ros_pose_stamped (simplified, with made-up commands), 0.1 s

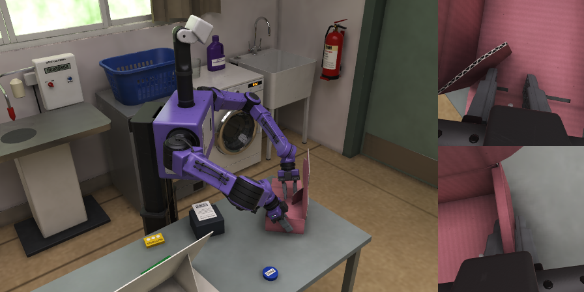R 471 -114 830, 57 -2 -82, -3 -100 1, 13. L 481 104 824, 14 -48 -87, -98 3 -17, 35. Base. Camera 400 -1347 1889, -15 86 -49, 99 15 -3
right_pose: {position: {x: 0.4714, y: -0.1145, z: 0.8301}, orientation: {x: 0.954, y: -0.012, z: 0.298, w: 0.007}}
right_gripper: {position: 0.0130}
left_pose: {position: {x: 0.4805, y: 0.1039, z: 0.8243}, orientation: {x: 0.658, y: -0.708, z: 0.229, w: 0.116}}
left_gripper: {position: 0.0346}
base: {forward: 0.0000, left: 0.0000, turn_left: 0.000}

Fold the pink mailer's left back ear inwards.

right_pose: {position: {x: 0.4722, y: -0.1146, z: 0.8223}, orientation: {x: 0.955, y: -0.013, z: 0.296, w: 0.006}}
right_gripper: {position: 0.0044}
left_pose: {position: {x: 0.4816, y: 0.0695, z: 0.8181}, orientation: {x: 0.667, y: -0.715, z: 0.198, w: 0.068}}
left_gripper: {position: 0.0615}
